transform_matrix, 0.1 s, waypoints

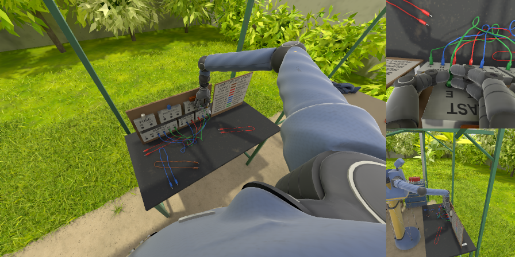R 865 -434 220, 2 1 -100, -14 99 0, 1, tips 0 -14 160, 15 9 161, -15 11 162. Base. Head -23 49. Camera 128 -40 915, 60 -26 -76, -40 -92 0
matrix: -0.990 -0.138 0.021 0.865 -0.138 0.990 0.008 -0.434 -0.022 0.005 -1.000 0.220; gripper: 0.001; thumb: 0.000 -0.014 0.160; index: 0.015 0.009 0.161; middle: -0.015 0.011 0.162
base: 0.000 0.000 0.000
head: -0.407 0.851

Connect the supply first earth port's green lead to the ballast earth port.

matrix: -0.990 -0.137 0.026 0.871 -0.136 0.991 0.007 -0.434 -0.027 0.004 -1.000 0.223; gripper: 0.000; thumb: 0.000 0.009 0.144; index: 0.015 -0.009 0.149; middle: -0.015 -0.009 0.149
base: 0.000 0.000 0.001
head: -0.396 0.851
